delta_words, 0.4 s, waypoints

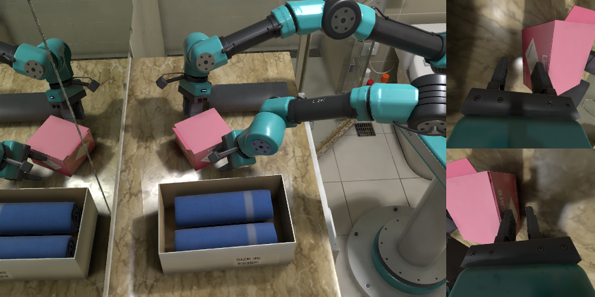R -100 1028 944, -14 90 -42, -55 28 78, 22. L -9 1040 781, -56 80 21, -26 -41 87, 45. Camera 1093, -1 79 62, 100 1 0

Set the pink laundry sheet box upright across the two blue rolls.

R right 5 down 4 near 10 tipaway 0 L left 5 down 4 away 9 tipaway 0
